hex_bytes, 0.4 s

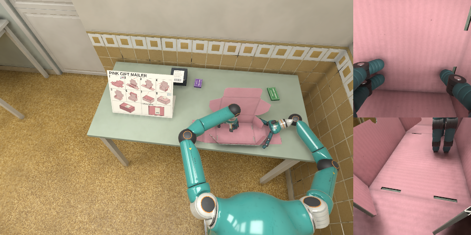R 462 1157 559, -89 43 -14, -18 -4 98, 126, tips 0 -102 125, 12 104 127, -12 101 129. L 285 1154 607, 2 99 10, -100 2 6, 75, tips 0 47 145, 12 -45 146, -12 -46 147. Base. Camera 1174, -3 86 51, 100 3 0

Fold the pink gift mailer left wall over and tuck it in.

8818038B35B592A9180008008008008007E980E8007E5811800800800800800800618800800800800800800800800800800800800
